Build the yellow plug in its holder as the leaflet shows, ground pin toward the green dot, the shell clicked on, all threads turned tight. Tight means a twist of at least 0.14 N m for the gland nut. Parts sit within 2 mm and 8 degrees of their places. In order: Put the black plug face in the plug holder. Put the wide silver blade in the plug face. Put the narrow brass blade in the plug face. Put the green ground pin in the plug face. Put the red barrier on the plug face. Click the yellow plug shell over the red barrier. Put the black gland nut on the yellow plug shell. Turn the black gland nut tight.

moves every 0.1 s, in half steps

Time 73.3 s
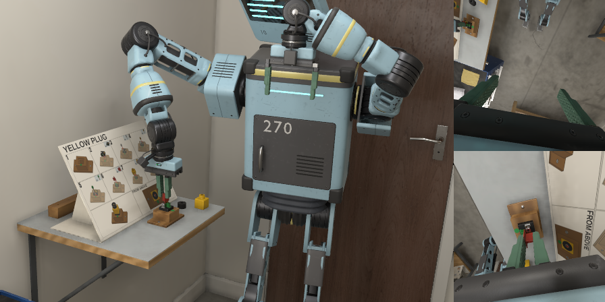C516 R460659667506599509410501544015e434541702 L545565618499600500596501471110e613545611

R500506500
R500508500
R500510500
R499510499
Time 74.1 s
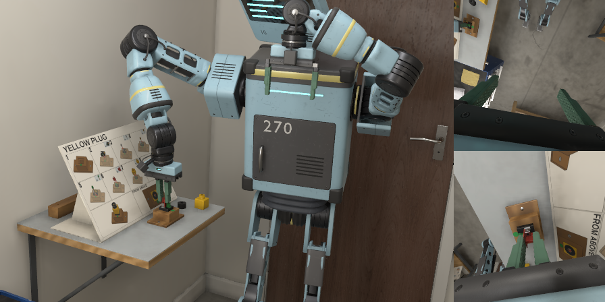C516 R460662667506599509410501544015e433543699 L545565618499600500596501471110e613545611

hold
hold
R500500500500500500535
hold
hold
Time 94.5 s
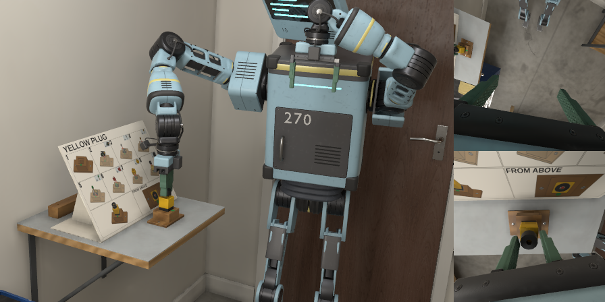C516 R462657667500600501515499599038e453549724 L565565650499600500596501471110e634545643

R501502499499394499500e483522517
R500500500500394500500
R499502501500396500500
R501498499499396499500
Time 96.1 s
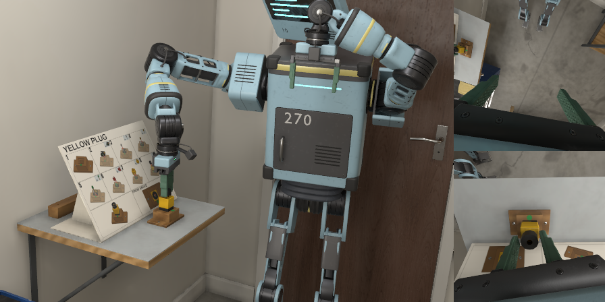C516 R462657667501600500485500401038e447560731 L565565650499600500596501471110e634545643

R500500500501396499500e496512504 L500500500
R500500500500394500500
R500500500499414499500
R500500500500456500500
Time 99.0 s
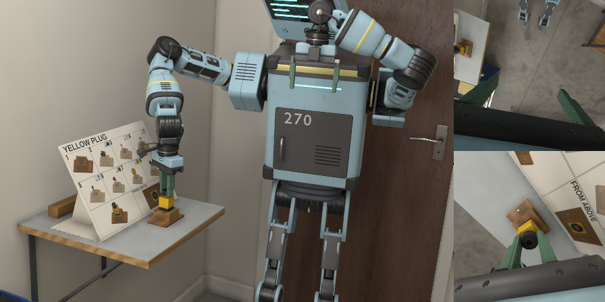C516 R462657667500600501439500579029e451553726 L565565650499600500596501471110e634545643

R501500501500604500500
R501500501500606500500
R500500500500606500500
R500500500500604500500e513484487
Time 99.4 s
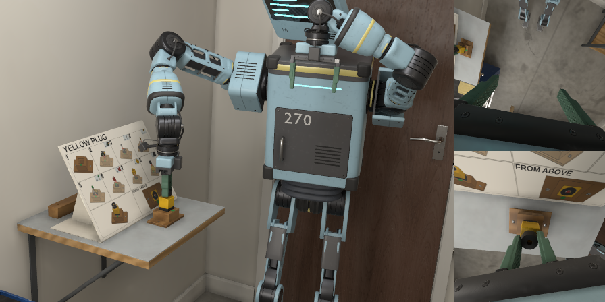C516 R462657667501600500522500598029e454549723 L565565650499600500596501471110e634545643

R500500500500604500500
R500500500500604500500
R500500500501584499500
R500500500501544499500
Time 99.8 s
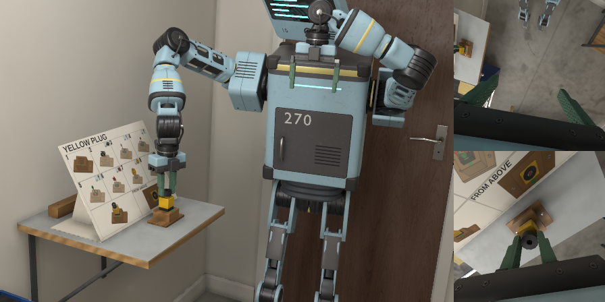C516 R462657667501600500581499559029e457545720 L565565650499600500596501471110e634545643

hold
R500500500500502500500
hold
hold
R500500500500498500510
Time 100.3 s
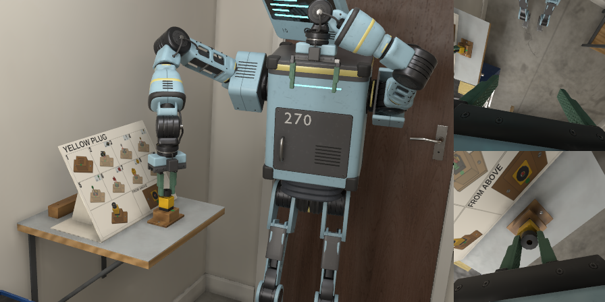C516 R462657667501600500584499554029e458545719 L565565650499600500596501471110e634545643

R500500500500500500509
R500500500500500500500
hold
R500500500500480500500
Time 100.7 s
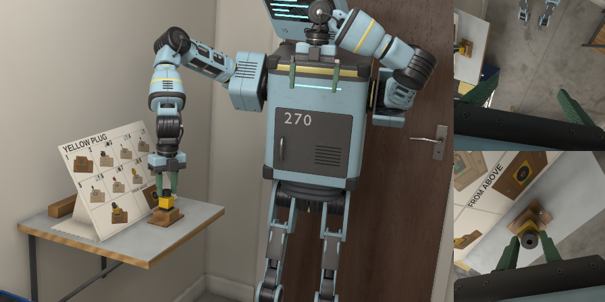C516 R462657667501600500584499554038e458545719 L565565650499600500596501471110e634545643

R500500500500440500500
R501500501500408500500
R500500500500396500500e479524522
R499500501500394500500
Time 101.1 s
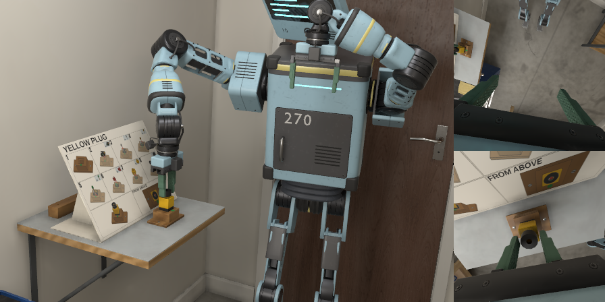C516 R462657667501600500540499592038e454548723 L565565650499600500596501471110e634545643

R500500500500394500500
R501502501500396500500
R500502500500396500500
R500500500500394500500
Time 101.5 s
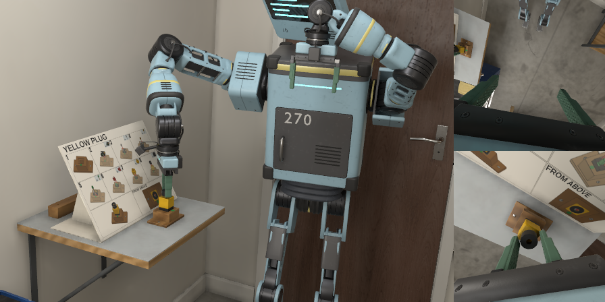C516 R462657667501600500464500593038e452552726 L565565650499600500596501471110e634545643

R500500500500394500500e487520513
R500500500500396500500
R500502500500396500500
R501498499500394500500
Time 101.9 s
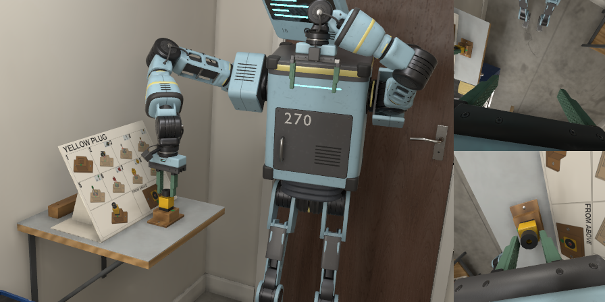C516 R462657667500600501413500549038e450555728 L565565650499600500596501471110e634545643

R501500501501394499500
R500500500501396499500
R499500499499396499500e492516511
R500500500499396499500
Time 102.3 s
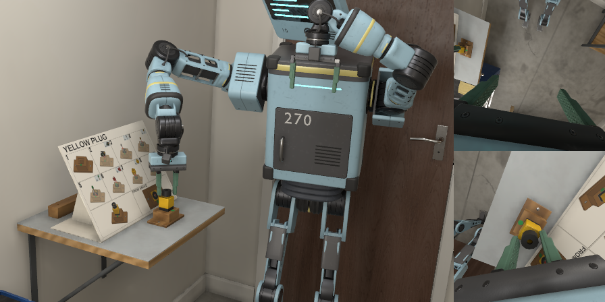C516 R462657667501600500407501463038e448558729 L565565650499600500596501471110e634545643

R501502501500394500500
R500500500500394500500
R500500500501396499500
R500500500501396499500e494514506
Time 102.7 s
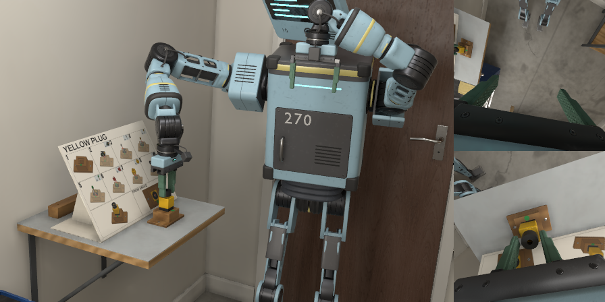C516 R462657667501600501460501408038e448560730 L565565650499600500596501471110e634545643

R500500500500394500500
R499502501500394500500
R501498499499396499500
R500500500500416500500e504490496
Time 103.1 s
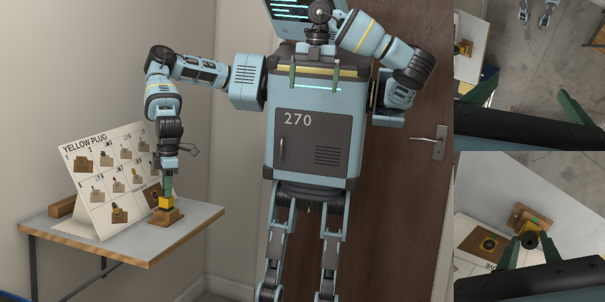C516 R462657667500600501527500404038e447561731 L565565650499600500596501471110e634545643

R500500500500456500500
hold
hold
R499500501500500500500
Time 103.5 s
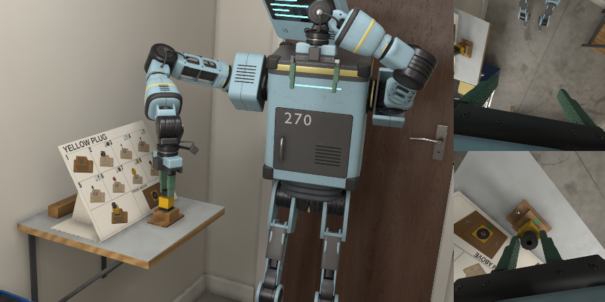C516 R462657667501600500554500416038e447560731 L565565650499600500596501471110e634545643

hold
R500500500
R500500500500500500483
hold
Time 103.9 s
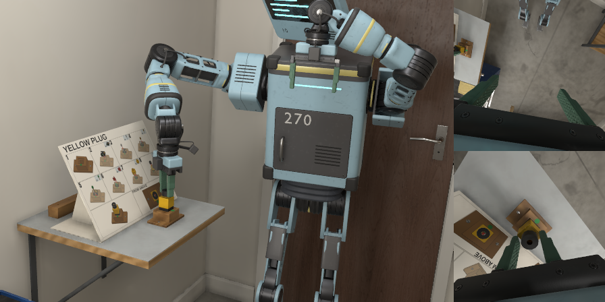C516 R462657667501600500554500416031e447560731 L565565650499600500596501471110e634545643

hold
hold
R500502500500520500500
R500502500500562500500
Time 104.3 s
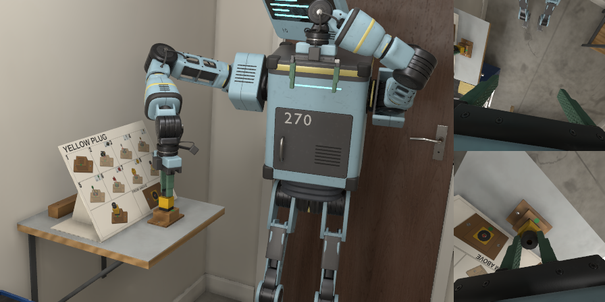C516 R462657667501600500544500410029e447560731 L565565650499600500596501471110e634545643

R500502500500592500500
R500502500500604500500
R500502500500606500500
R500502500500606500500
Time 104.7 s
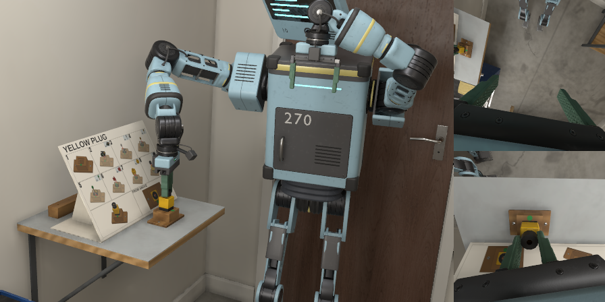C516 R462657667501600500479500402029e449557729 L565565650499600500596501471110e634545643

R500502500500604500500
R499502501500604500500e504494493
R499502501501606501500
R499502501501606501500
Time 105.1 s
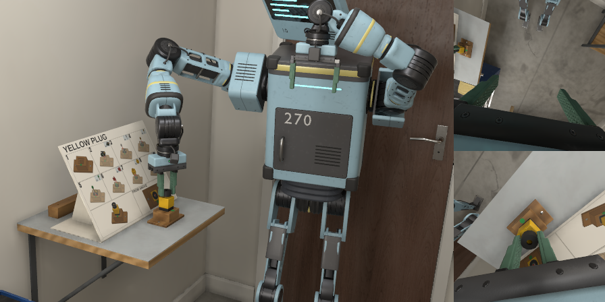C516 R462657667501600501411501454029e450555727 L565565650499600500596501471110e634545643

R499500501500606500500
R500500500500604500500e508488491
R500500500501604501500
R500500500501606501500
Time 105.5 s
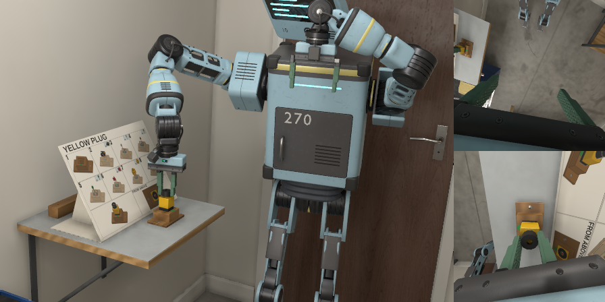C516 R462657667501600500405501530029e452552725 L565565650499600500596501471110e634545643

R500500500501606501500
R500500500501606501500
R499500501500604500500e514482486
R499500501500604500500
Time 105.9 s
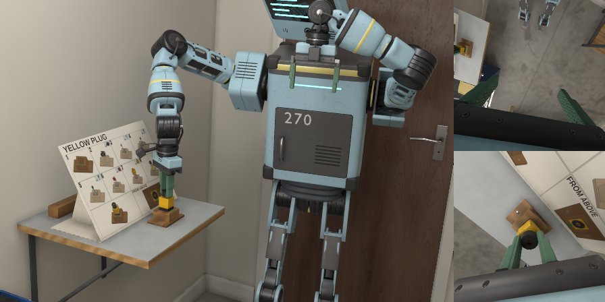C516 R462658667501600500454500589029e455548722 L565565650499600500596501471110e634545643

R500500500501604501500e517482483
R500500500501602501500e510490490
R500500500501602501500e504496496
R501500501500600500500e500500500
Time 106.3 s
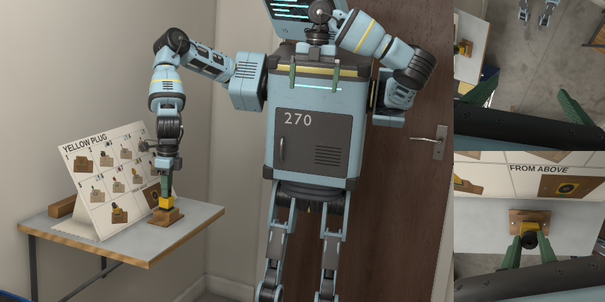C516 R462658667501600501529499596029e457546720 L565565650499600500596501471110e634545643

R500500500500600500500
R500500500500604500500
R500500500500592500500e518486481
R500500500500552500500
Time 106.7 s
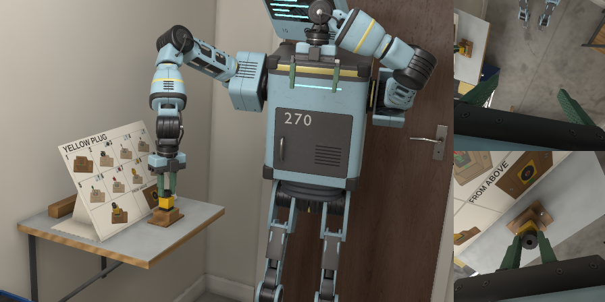C516 R462658667501600500580499560029e460543717 L565565650499600500596501471110e634545643

R500500500500516500500
hold
hold
R500500500500500500510
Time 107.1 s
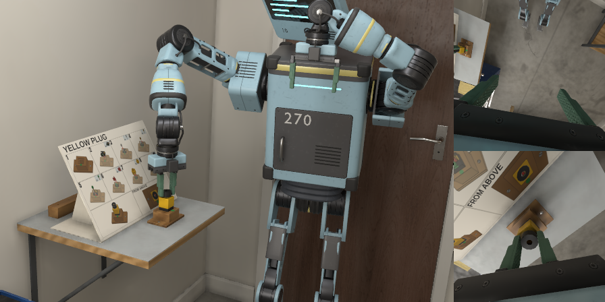C516 R462658667501600500584499554030e461543717 L565565650499600500596501471110e634545643

R500500500500500500509
hold
hold
R500500500500488500500e492506509
R501500501501450499500e464534534
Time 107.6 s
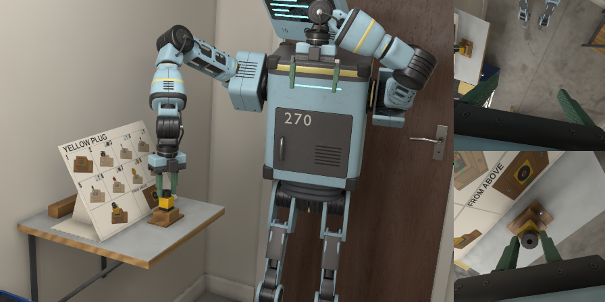C516 R462658667501600500582499557038e460543717 L565565650499600500596501471110e634545643

R501502501501414499500e458542540
R497502500500400500500
R499500499499398501500
R501500499500400500500e485520516
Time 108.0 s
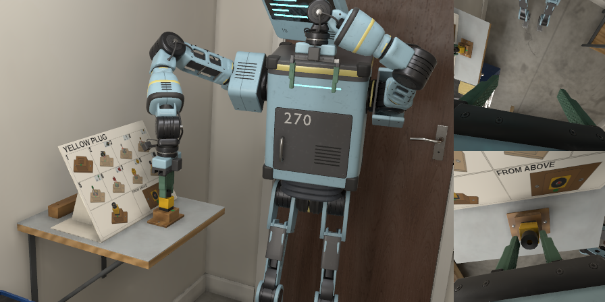C516 R462658667501600501527499596038e453550723 L565565650499600500596501471110e634545643

R503500500500398500500
R499500501500398500500
R499500501500398500500
R500502500500398500500
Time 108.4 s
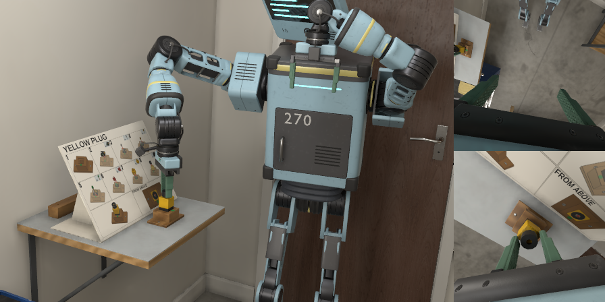C516 R462658667500600501453500588038e451553726 L565565650499600500596501471110e634545643

R500502500501398499500
R501500499501398499500
R500500500499398499500
R501500501499398499500
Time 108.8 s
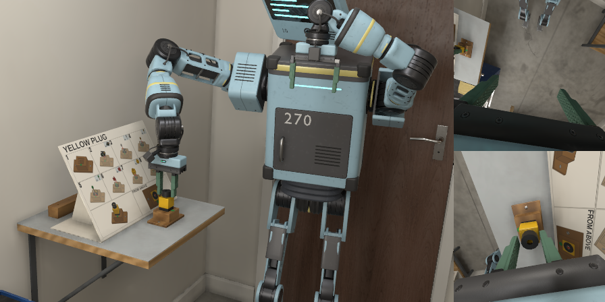C516 R462658667501600501405500531038e450556728 L565565650499600500596501471110e634545643

R501500501500398500500
R500500500500398500500
R500500500500398500500
R500500500501400499500
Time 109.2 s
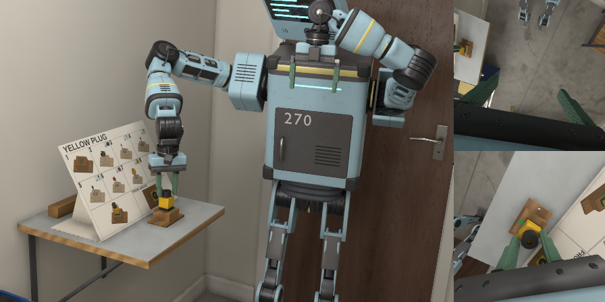C516 R462658667500600501406501466038e449558729 L565565650499600500596501471110e634545643

R500500500501400499500e493514510
R500500500499398499500
R500500500499398499500
R500500500500398500500
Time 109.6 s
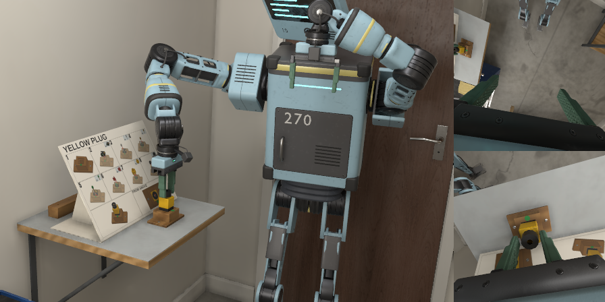C516 R462658667501600500464501407038e447560730 L565565650499600500596501471110e634545643

R500500500500410500500
R500502500500448500500
R500502500
hold
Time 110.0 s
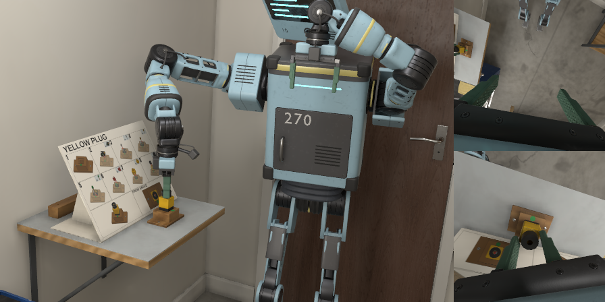C516 R462658667501600500505500400038e447561731 L565565650499600500596501471110e634545643

hold
R500500500500500500483
hold
hold
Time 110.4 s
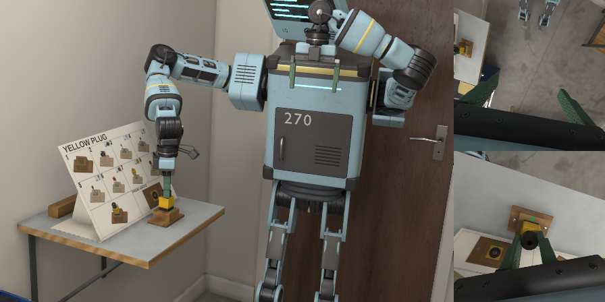C516 R462658667500600500505500400030e447561731 L565565650499600500596501471110e634545643

hold
R500500500500514500500
R500500500500552500500e500502500
R500500500500588500500
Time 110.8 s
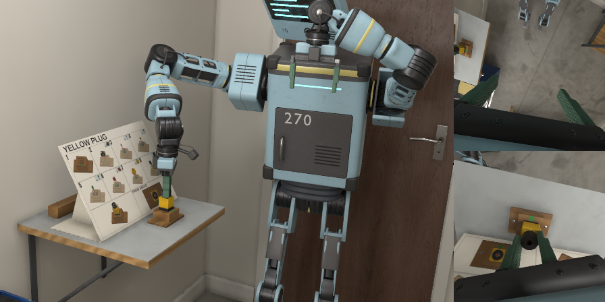C516 R462658667501600500488500401029e447561730 L565565650499600500596501471110e634545643

R500500500500602500500
R500500500500604500500
R499500501501604501500e503494494
R499500501501606501500
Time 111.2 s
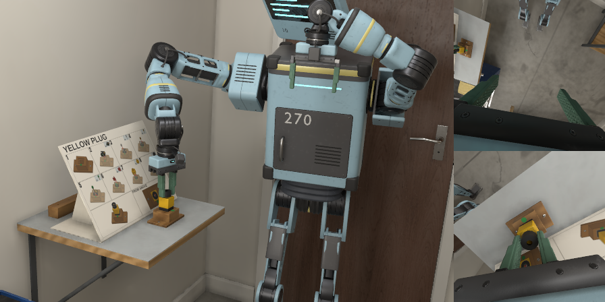C516 R462658667501600500429501430029e448559729 L565565650499600500596501471110e634545643

R500500500500606500500
R500500500500604500500
R500500500501604501500
R500500500501606501500e506490494
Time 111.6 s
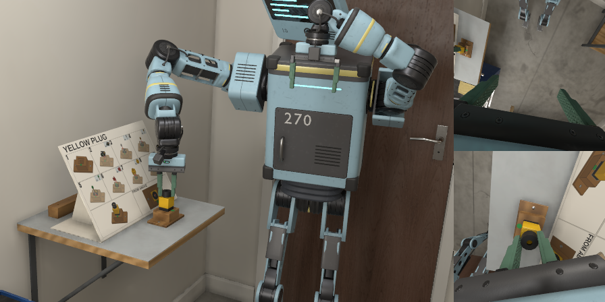C516 R462658667501600500400501500029e449556728 L565565650499600500596501471110e634545643

R500500500501606501500
R499500501500604500500
R500500503500604500500
R501500501501606501500
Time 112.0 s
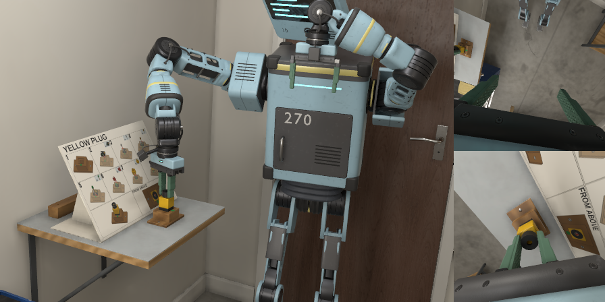C516 R462658667501600500437501577029e451554726 L565565650499600500596501471110e634545643

R500500500501606501500e510486487
R500500500501604501500
R499500501500604500500
R499500501500604500500
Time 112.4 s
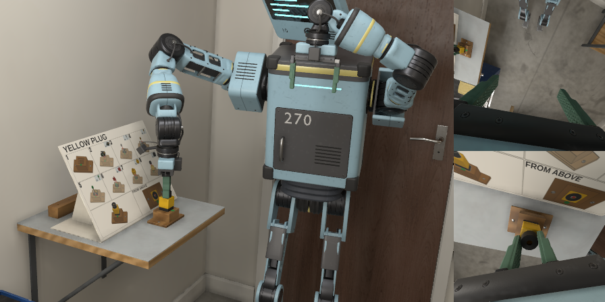C516 R462658667501600500500500600029e453550723 L565565650499600500596501471110e634545643

R500498500501604501500
R500498500501592501500e515482484
R500498500500554500500
R500498500500520500500
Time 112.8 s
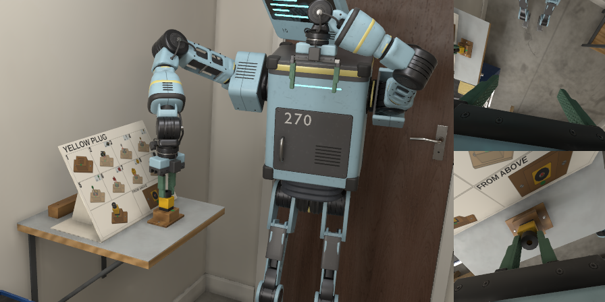C516 R462658667501600501565499576030e456547721 L565565650499600500596501471110e634545643

R500498500500504500500
hold
R500500500500500500490
hold
R500500500500520500500
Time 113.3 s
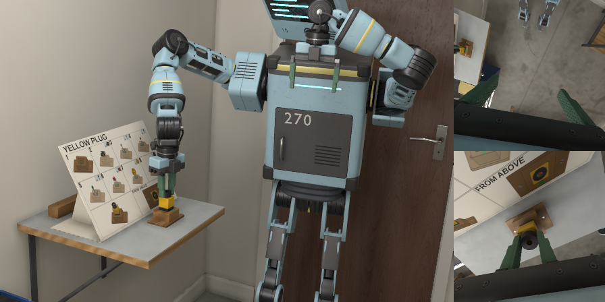C516 R462658667500600501566499575029e456547720 L565565650499600500596501471110e634545643

R500500500500546500500
R500500500500542500500
R500498500500520500500
hold
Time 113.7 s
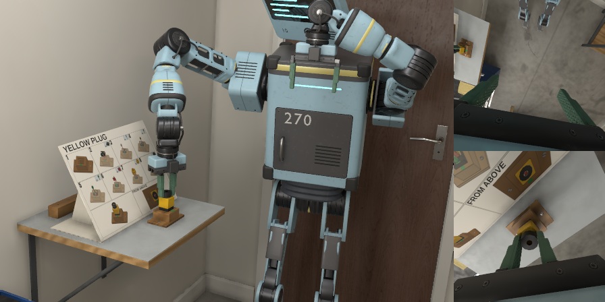C516 R462658667501600501582499558029e458545719 L565565650499600500596501471110e634545643

hold
hold
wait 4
R500498500500502500516
hold
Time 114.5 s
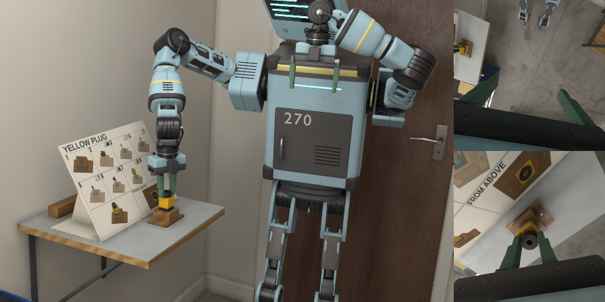C516 R462658667501600501582499558037e458546719 L565565650499600500596501471110e634545643

hold
R500500500500502500500
R500494500
R500476500
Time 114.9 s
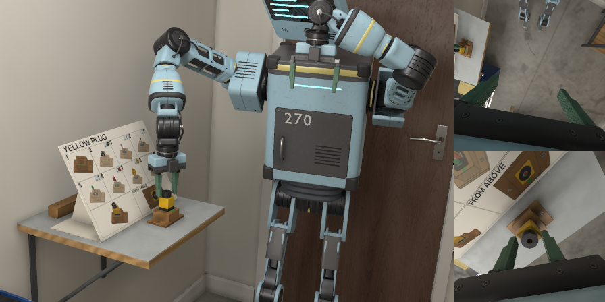C516 R462657667501600501582499557045e458545719 L565565650499600500596501471110e634545643

R503456503
R507438507
R516426515
R536420532e506450556
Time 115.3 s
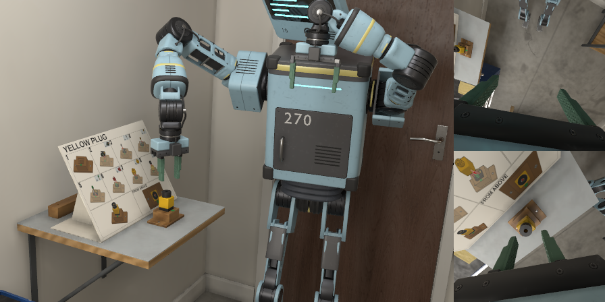C516 R463645668501600500582499557045e459537726 L565565650499600500596501471110e634545643

R552428550
R562452560
R559480557
R544502543
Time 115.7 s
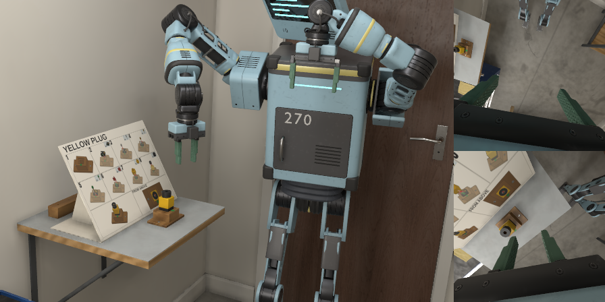C516 R475634680500600500582500557045e462527737 L565565650499600500596501471110e634545643

R527510526
R511508511
hold
hold
hold
